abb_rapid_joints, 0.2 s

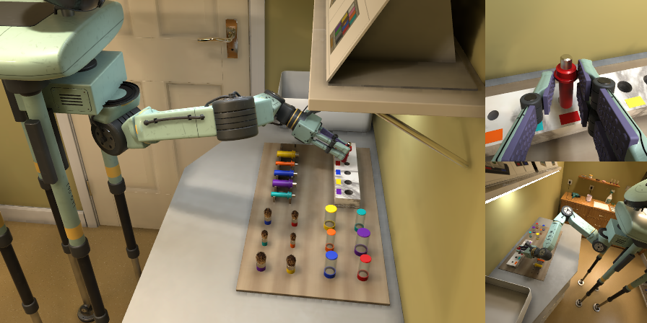R joints 23 110 -107 117 -142 91 116, 812 177 95, 89 -22 -41, -23 -97 1, 23. Torso joints 587. Base. Camera 735 -1012 868, -15 81 -57, 99 16 -3
MoveAbsJ [22.8,109.8,-107.4,117.2,-141.8,91.0,116.5], vmax, fine, tool0;
g_MoveTo 23.5;
Set_torso [586.6];
Set_base [0.0,0.0,0.0];

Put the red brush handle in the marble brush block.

MoveAbsJ [22.1,109.3,-108.6,115.8,-143.7,90.9,116.8], vmax, fine, tool0;
g_MoveTo 15.7;
Set_base [0.1,0.0,0.0];
